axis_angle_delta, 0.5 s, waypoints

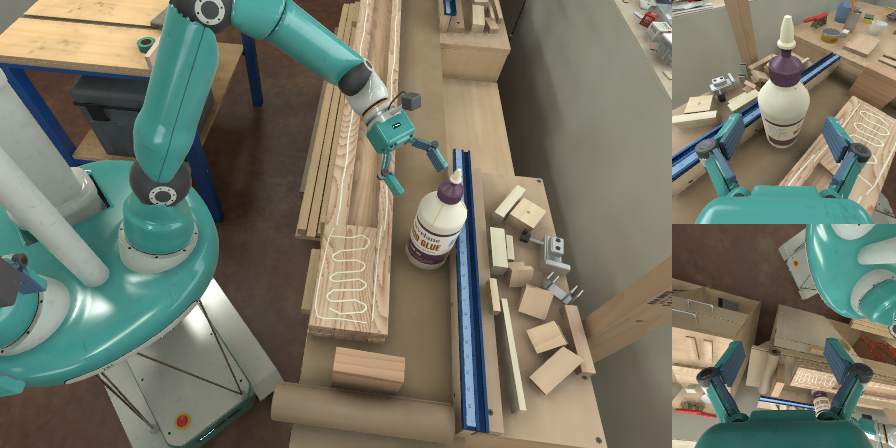R 350 -28 305, 0 0 -100, -89 46 0, 96. L 384 566 168, 90 -3 -42, -4 -100 0, 96. Camera 659 124 724, -44 38 -82, 62 78 3

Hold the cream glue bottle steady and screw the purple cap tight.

right position: 0.1 0.1 0.0; rotation: -0.83 -0.13 -0.54 0.1
left position: -2.9 0.1 3.8; rotation: -0.38 0.13 -0.92 0.1
